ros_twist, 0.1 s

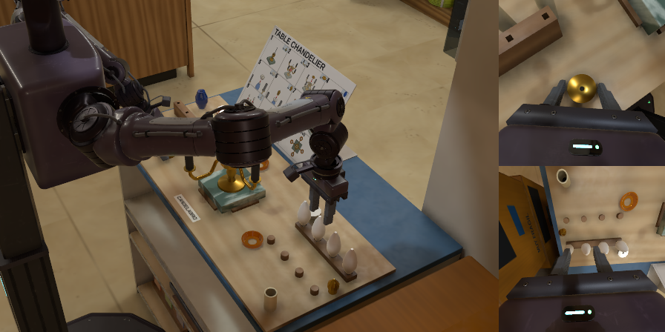R 505 -366 1009, 0 0 -100, -1 100 0, 43. L 389 249 827, 37 -29 -88, -62 -78 0, 62. Base. Camera -199 -1228 2022, 40 67 -62, 86 -50 1

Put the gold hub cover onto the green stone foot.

right_twist: {linear: {x: 0.000, y: 0.000, z: 0.000}, angular: {x: 0.00, y: 0.00, z: 0.00}}
right_gripper: {position: 0.043}
left_twist: {linear: {x: 0.004, y: -0.008, z: 0.004}, angular: {x: 0.00, y: 0.00, z: 0.00}}
left_gripper: {position: 0.022}
cmd_vel: {linear: {x: 0.000, y: 0.000}, angular: {z: 0.00}}
